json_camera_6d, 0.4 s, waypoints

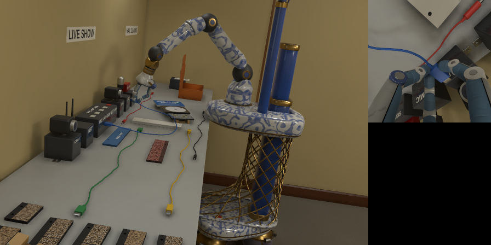R -238 -117 1849, -40 87 30, -92 -35 -20, 14, tips 0 -8 147, 21 13 146, -11 6 147. Base. Camera 508, 12 -96 -27
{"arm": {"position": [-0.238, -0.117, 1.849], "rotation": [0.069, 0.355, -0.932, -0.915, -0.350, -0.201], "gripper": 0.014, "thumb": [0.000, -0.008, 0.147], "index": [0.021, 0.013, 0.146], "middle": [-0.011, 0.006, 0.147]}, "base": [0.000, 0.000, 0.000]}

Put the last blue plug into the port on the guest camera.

{"arm": {"position": [-0.258, -0.086, 1.848], "rotation": [0.083, 0.320, -0.944, -0.990, -0.085, -0.116], "gripper": 0.001, "thumb": [0.000, -0.004, 0.146], "index": [0.010, 0.008, 0.142], "middle": [-0.001, 0.005, 0.143]}, "base": [0.000, 0.000, 0.000]}
